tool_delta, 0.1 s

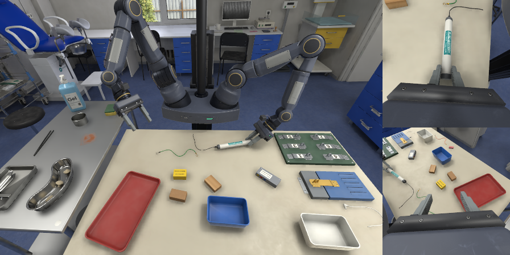R -230 473 594, 53 68 -50, -65 -5 -76, 71. L 295 706 703, -68 72 -11, -17 -1 99, 24. Base. Camera 729, -2 65 76, 100 3 0

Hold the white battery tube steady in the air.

R500500499 L531496481499501502476 B500500500
